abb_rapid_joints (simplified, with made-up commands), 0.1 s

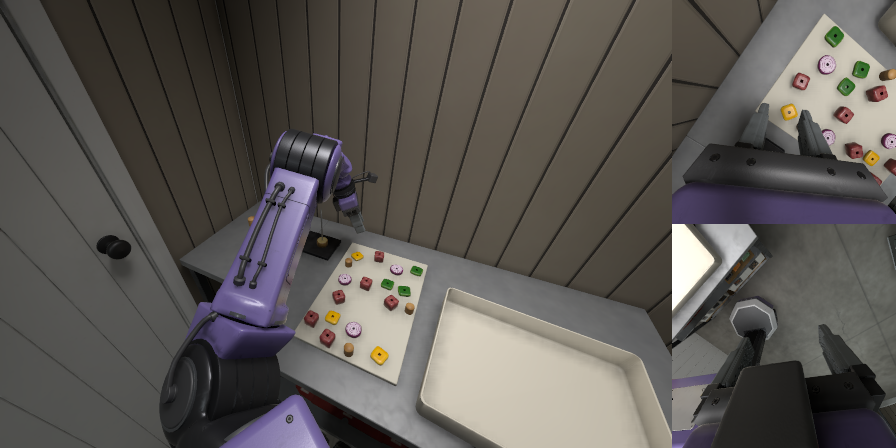R joints 170 75 46 105 42 164 135, 373 -403 356, 0 0 -100, 0 -100 0, 94. L joints 134 25 -37 69 58 -72 104, 541 568 138, 31 -21 -93, -57 -82 0, 42. Torso joints 749. Base. Head 55 36. Camera 100 71 621, 47 66 -59, 82 -58 0
T_ROB_R: MoveAbsJ [169.7,74.7,45.7,104.7,42.5,163.6,135.1], v10, fine, tool0;
T_ROB_R: g_MoveTo 94.0;
T_ROB_L: MoveAbsJ [134.3,24.8,-37.2,69.5,57.8,-71.7,104.4], v10, fine, tool0;
T_ROB_L: g_MoveTo 42.0;
Set_torso [749.0];
Set_base [0.0,0.0,0.0];
Set_head [54.8,36.2];

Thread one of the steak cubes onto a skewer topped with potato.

T_ROB_R: MoveAbsJ [169.9,74.7,45.5,104.8,42.4,163.7,135.0], v10, fine, tool0;
T_ROB_L: MoveAbsJ [127.9,23.6,-29.7,66.4,57.0,-71.6,98.7], v400, fine, tool0;
Set_base [-0.1,0.0,0.0];
Set_head [54.7,36.2];
